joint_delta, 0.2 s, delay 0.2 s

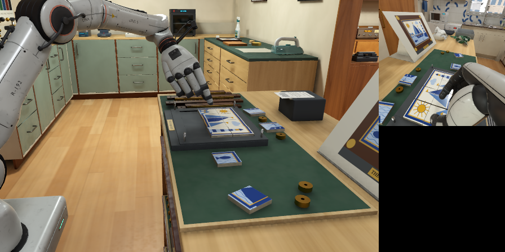R joints -53 35 65 -88 122 111, 600 371 85, 50 -5 -86, 1 -100 6, 23, tips 21 35 177, 22 98 178, 9 62 105, -14 57 94, -30 56 85. Torso joints 330. Base. Camera 421 -562 346, 12 93 -36, 99 -13 1

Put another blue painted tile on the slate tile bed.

R550341712565340563501t500500500i500500500m500500501r500500500l500500500 B500500500
